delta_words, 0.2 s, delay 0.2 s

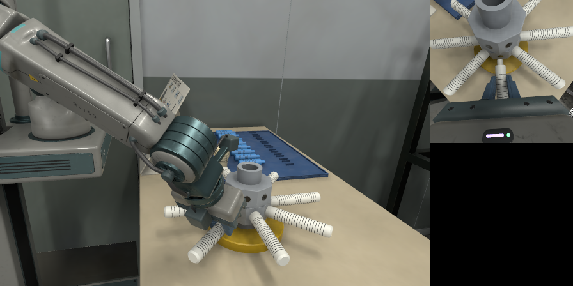R 25 320 456, 27 84 47, 86 1 -51, 22. Base. Camera 391, 1 33 94, 100 -4 0

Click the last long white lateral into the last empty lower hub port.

R right 6 down 2 away 6 tipaway 0 close 22 B500500500
